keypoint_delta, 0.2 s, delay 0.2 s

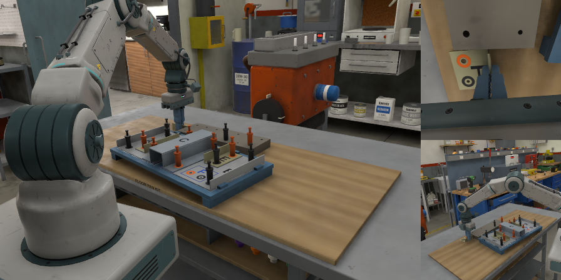R -121 364 1131, -1 100 0, -60 -1 -80, 2. Camera 1254, -2 35 94, 100 5 0

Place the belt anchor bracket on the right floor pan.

R500467500497500496502500504
